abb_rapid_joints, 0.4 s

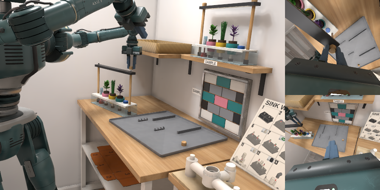R joints 101 -3 -69 71 96 -61 -3, 463 231 498, 15 77 -62, 98 -18 0, 0. L joints 93 112 -80 77 86 -102 59, 177 713 299, 0 1 -100, 100 8 0, 23. Torso joints 461. Base. Camera 884 -705 517, -39 89 -24, 91 41 5
T_ROB_R: MoveAbsJ [100.8,-2.9,-69.3,71.5,96.2,-60.7,-2.5], vmax, fine, tool0;
T_ROB_R: g_MoveTo 0.0;
T_ROB_L: MoveAbsJ [93.1,112.2,-79.8,76.8,85.7,-102.1,58.7], vmax, fine, tool0;
T_ROB_L: g_MoveTo 22.9;
Set_torso [461.1];
Set_base [0.0,0.0,0.0];

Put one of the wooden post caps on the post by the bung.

T_ROB_R: MoveAbsJ [100.8,-3.1,-69.3,71.2,96.2,-60.7,-2.6], vmax, fine, tool0;
T_ROB_L: MoveAbsJ [93.1,112.5,-81.4,77.1,86.2,-100.6,58.7], vmax, fine, tool0;
T_ROB_L: g_MoveTo 0.3;
Set_base [-0.1,0.1,0.0];
